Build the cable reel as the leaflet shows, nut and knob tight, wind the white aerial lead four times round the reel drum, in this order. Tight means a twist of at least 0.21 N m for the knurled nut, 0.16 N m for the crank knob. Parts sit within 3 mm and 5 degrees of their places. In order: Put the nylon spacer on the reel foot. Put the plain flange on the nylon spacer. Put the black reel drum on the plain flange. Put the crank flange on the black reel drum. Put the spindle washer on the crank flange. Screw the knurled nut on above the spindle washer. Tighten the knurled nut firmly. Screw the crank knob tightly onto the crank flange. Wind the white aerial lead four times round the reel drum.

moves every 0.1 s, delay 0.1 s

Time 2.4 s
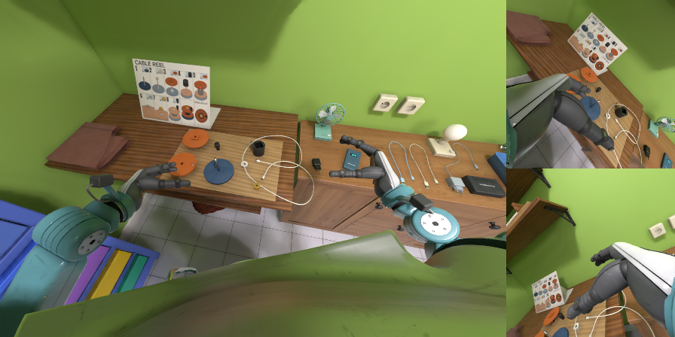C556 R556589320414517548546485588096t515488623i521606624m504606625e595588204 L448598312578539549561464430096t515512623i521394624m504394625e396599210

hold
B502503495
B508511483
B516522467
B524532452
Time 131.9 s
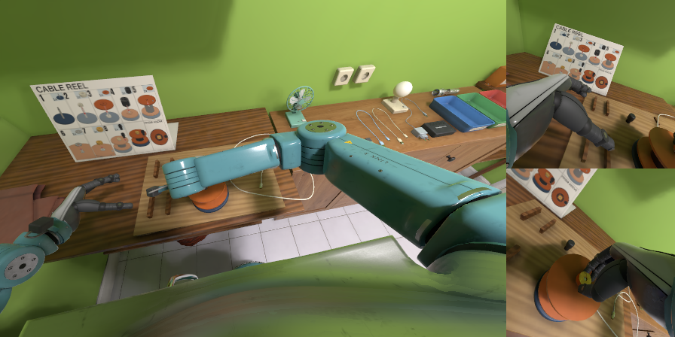C556 R460620319500600501495499600019t516526624i523562625m505558624e533568309 L403611306563554555565500424096t515512623i524394624m506394626e386581188

R495500499499503501500t500499500i500501500m499501500 L513506517499511510500t500485501i500512501m500511500
Rt502499500i500502500m500501500 L517508523498516514500t500490500i500511500m500511500
R499495500500501501500t503499500i500502500m500502500 L520508526498518517500t499491500i500511500m500511500
R503486502500501503500t502498500i500503500m500502500 L521509526498519518500t499489500i500510500m500512500
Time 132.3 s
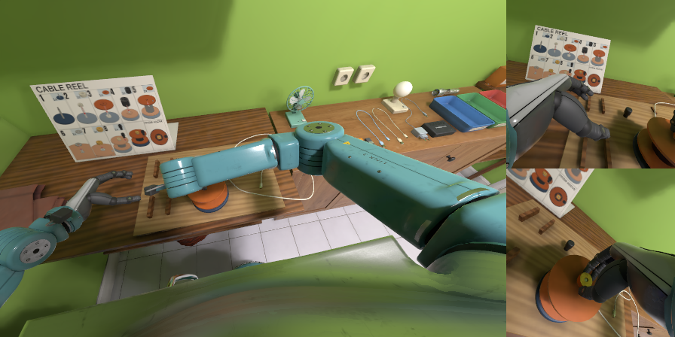C556 R459620319500600501498499600024t513523624i523564625m504560624e532568308 L408613312563564545553507415074t516496625i524408626m506406626e380580198

R515483507500501509500t501495500i500507500m501510500 L522509526498519518500t500489500i500511500m500512500
R532489515500502517500t500496500i500507500m501510500 L522509526498519518500t500491500i500511500m500512500
R544494520500502523500t500499501i501505500m501508501e578508509 L523509527498519518500t500500499i500501499m500502499
R548497521500502525500m501503501e586508500 L523509527498519518500t500495499i500503499m500503499
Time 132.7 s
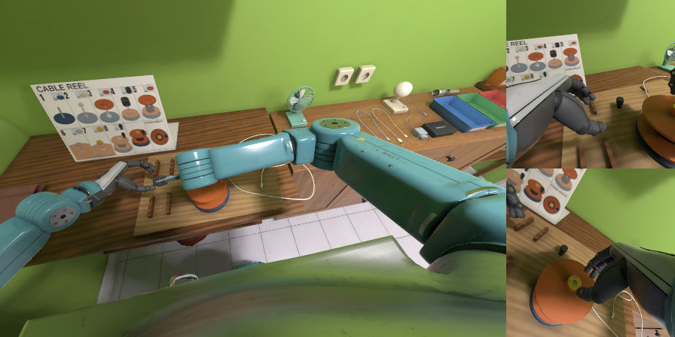C556 R465614322486599501500499600035t515519624i523570625m505569624e544568312 L417618322554580526524515404047t515484625i524422626m506421626e376579217

R547499520500502526500t500502500e587507488 L523509526498519518500t500498500i500502500m500503500
R546502520500502526500e584506477 L524509526498519518500t500498500i500503500m500503500
R546504520500502526500e578504469 L524509526498519518500
R546507521500502525500 L524510526498519518500t500498500i500501500m500501500
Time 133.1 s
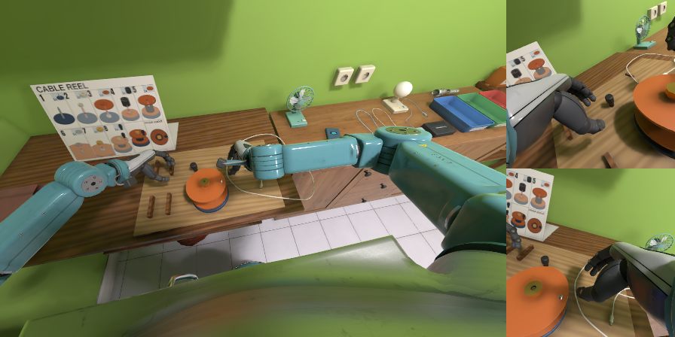C556 R483613331451587503503499600036t515521624i524572625m506572625e580571307 L426623333536593511493514401041t515481624i524425625m506425625e380583236

R540507518500501522500 L524510526499519517500t500499500
R530506513500501517500 L523510525499518517500
R519504508500501511500 L520510521499516516500t500501500
R508502503 L515508517499512512500
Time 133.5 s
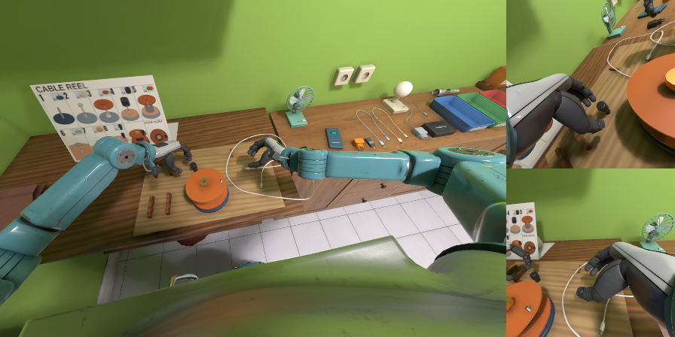C556 R499615338426568504505500600036t515521624i524572625m506572625e603572293 L435627343512599502463506407040t515480624i524426625m506426625e389583255

L509505510499508507500
L504502504
hold
hold
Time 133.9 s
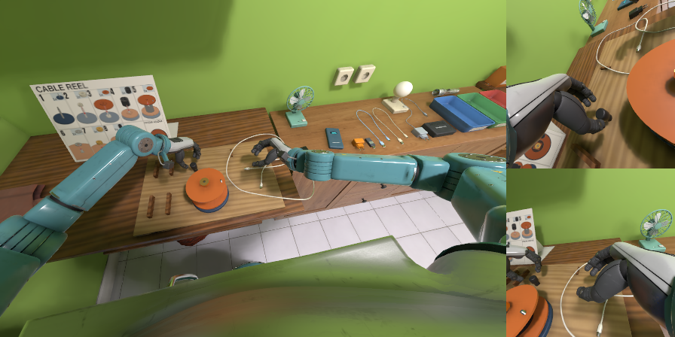C556 R501615339424564504506500600036t515521624i524572625m506572625e605572291 L440630348500600500451500413040t515481624i524426625m506426625e395582263

hold
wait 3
L500507500
L501513500500500501500
L501516499
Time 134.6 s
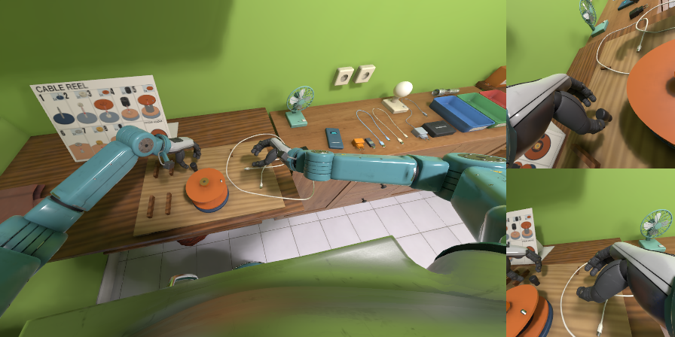C556 R501615339424564504506500600036t515521624i524572625m506572625e605572291 L440631348500600500451500413040t515481624i524426625m506426625e395582263

L500514500
L500508500
hold
hold
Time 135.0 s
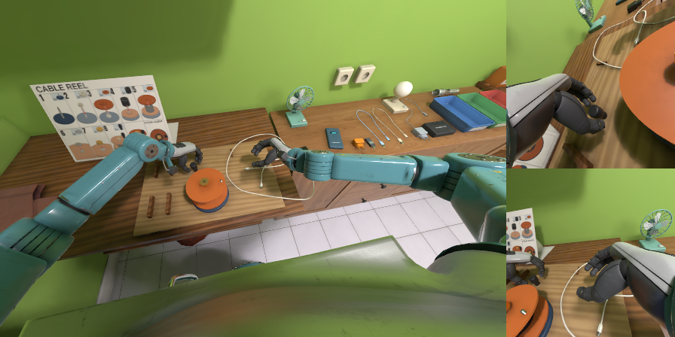C556 R501615339424564504506500600036t515521624i524572625m506572625e605572291 L440636348500600500451500413040t515481624i524426625m506426625e396584262

L500501500
Lt500497500i500502500m500502500
L500500500t500495500i500505500m500505500
Lt500495500
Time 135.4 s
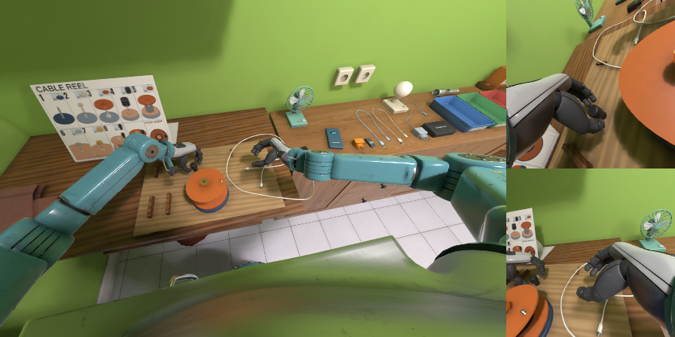C556 R501615339424564504506500600036t515521624i524572625m506572625e605572291 L440636348499600500451500413038t515480624i524427625m506427625e397584262

Lt500495500i500505500m500505500
Lt500496500i500505500m500505500
Lt500496500i500505500m500505500
Lt500496500i500505500m500505500
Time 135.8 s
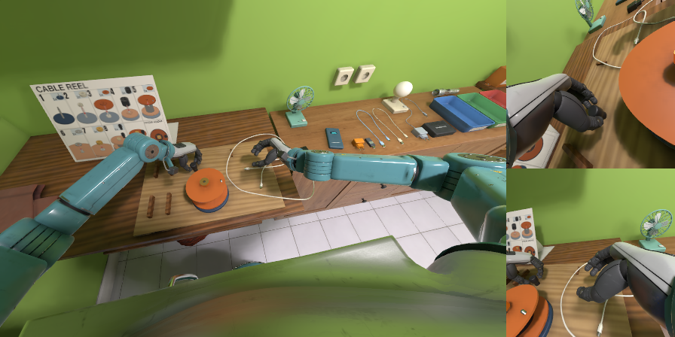C556 R501615339424564504506500600036t515521624i524572625m506572625e605572291 L440636348500600500451500413026t515474625i524433625m506433625e397584262

Lt500495500i500505500m500505500
Lt500498500i500505500m500505500
Li500501500m500501500
Lt500493498i500501499m500502499
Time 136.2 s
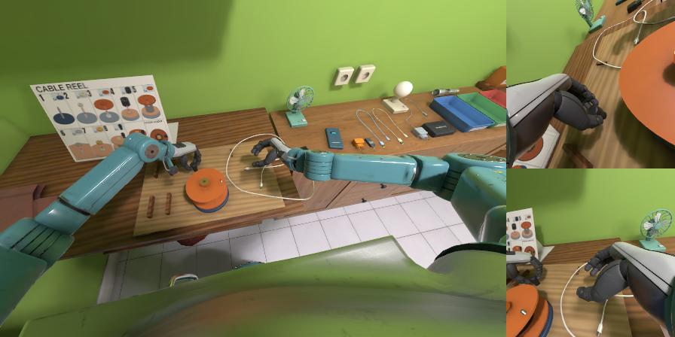C556 R501615339424564504506500600036t515521624i524572625m506572625e605572291 L440636348500600500451500413020t515473625i524438626m506438626e396584262

Lt501487497i499503499m500503498
L500499500t501485496i499506498m500506497
L500491500t501487496
L500481500t501487496i499508498m500508497
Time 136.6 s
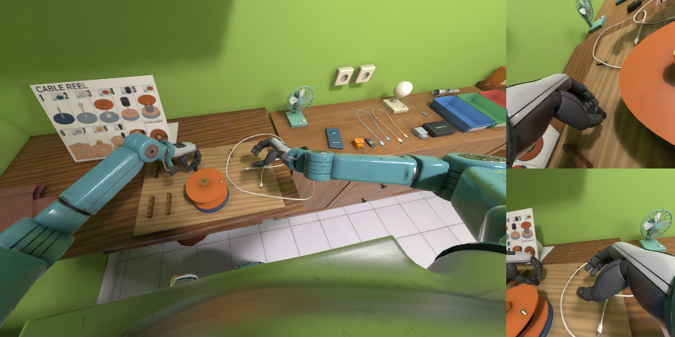C556 R501615339424564504506500600036t515521624i524572625m506572625e605572291 L440636347499600500451499413018t515470624i524437625m506437625e396584262

L500475500i499507498
L501474500
L503474497500499500500
L508474494
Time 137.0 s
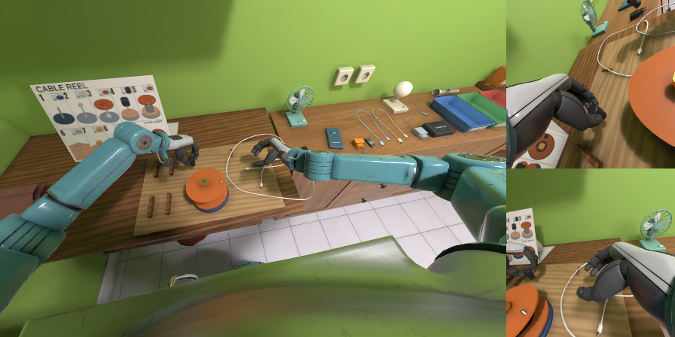C556 R501615339424564504506500600036t515521624i524572625m506572625e605572291 L440626347499600500451500413018t515470624i524438625m507437625e394581263

L516472488500498500500
L524469481500498500500
L531470475500497500500
L534474473499497500500
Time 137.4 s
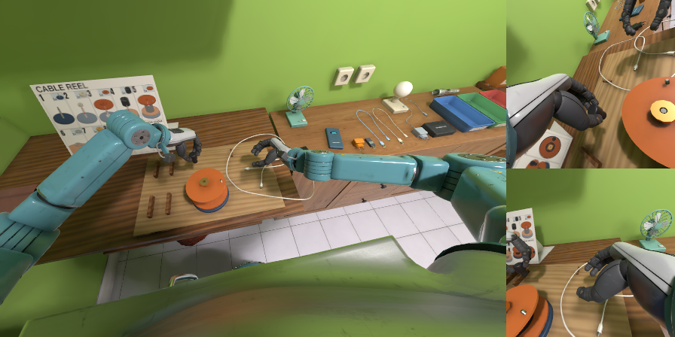C556 R501615339424564504506500600036t515521624i524572625m506572625e605572291 L448613341499600501454500411018t515470624i524438625m507437625e393580264

L537484471499497500500
L539495469499497500500
L538502469500497500500
L534505473500497500500
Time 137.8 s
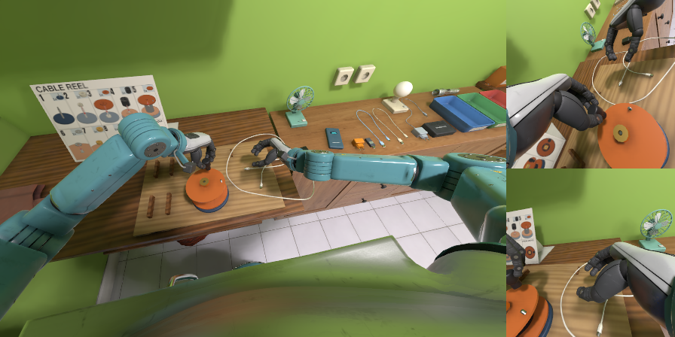C556 R501615339424564504506500600036t515521624i524572625m506572625e605572291 L463608328499600500458500409018t515470624i524438625m507437625e397582265

L523506482
L513506490
hold
hold
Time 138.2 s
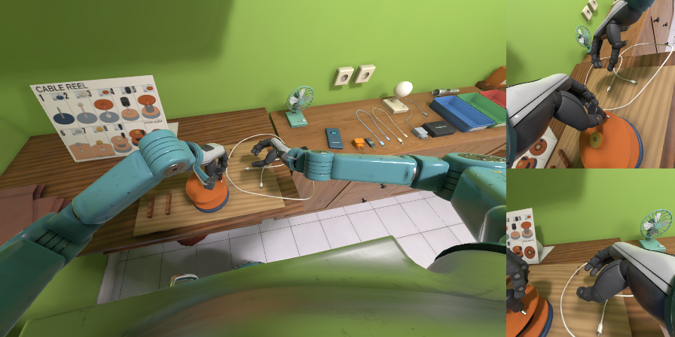C556 R501615339424564504506500600036t515521624i524572625m506572625e605572291 L472610321499600500460500408018t515470624i524438625m507437625e402586265

L500500500
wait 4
L500501500501500499500
L500502499502500498500
L500504498502500498500
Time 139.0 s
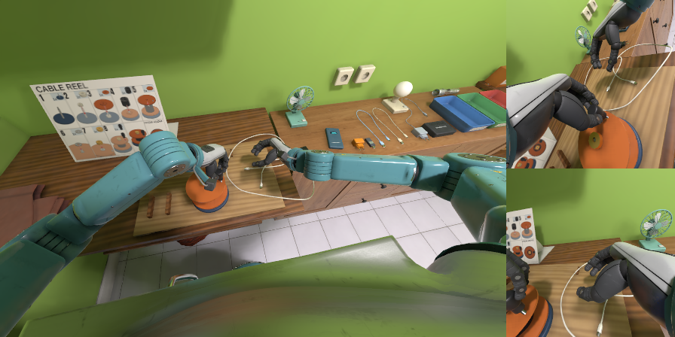C556 R501615339424564504506500600036t515521624i524572625m506572625e605572291 L472610321500600501460501408018t515470624i524438625m507437625e402587265

L500505498
L499505500
L500505500
L500506500
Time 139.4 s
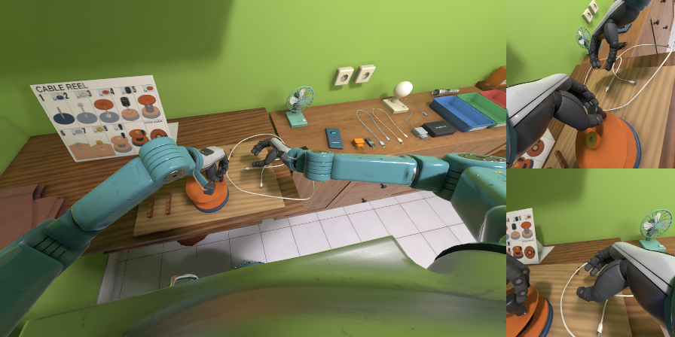C556 R501615339424564504506500600036t515521624i524572625m506572625e605572291 L472612321502600502460503408018t515470624i524438625m507437625e401588263

L500506500
L500504500
hold
hold
L498501505t502485496i499507498
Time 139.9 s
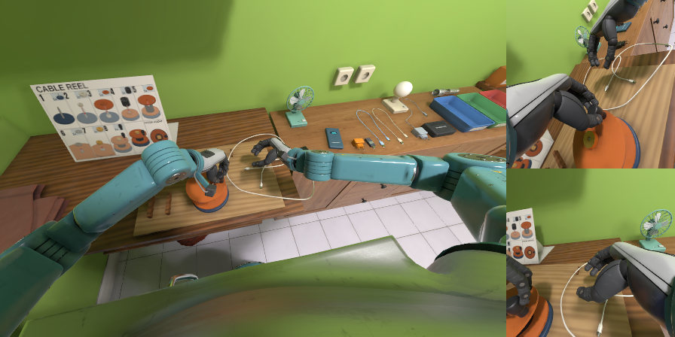C556 R501615339424564504506500600036t515521624i524572625m506572625e605572291 L472614321502600502460503408018t515471624i524438625m507438625e401589262

L496501511
L493501517500501500500
L488501520e494491505
L480501520500501500500
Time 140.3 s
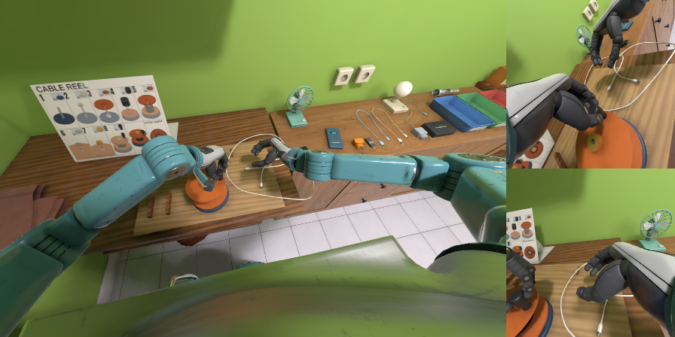C556 R501615339424564504506500600036t515521624i524572625m506572625e605572291 L471614325501600502459503409018t517471624i524438625m506438625e401588263

L472501518
L467501510500501500500
L465501501501502500500
L467501491
